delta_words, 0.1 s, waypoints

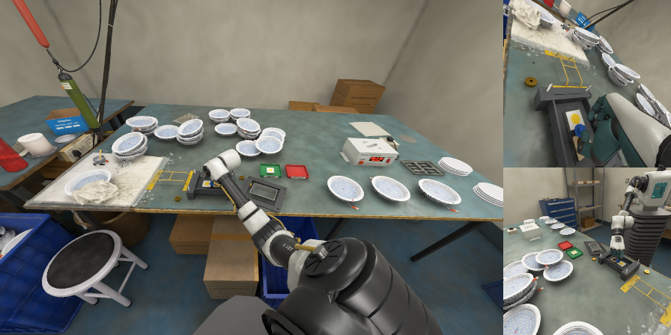R -161 582 565, -6 100 6, -71 -9 70, 10, tips 17 29 107, 18 65 108, 6 43 74, -10 40 66, -22 39 60. Base. Head -45 38. Camera 643, 3 66 75, 100 -5 0

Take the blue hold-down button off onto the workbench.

R down 19 tipaway 0 close 1t500500499i499500500m500500500r500500499l500500500 B500499500 E503500
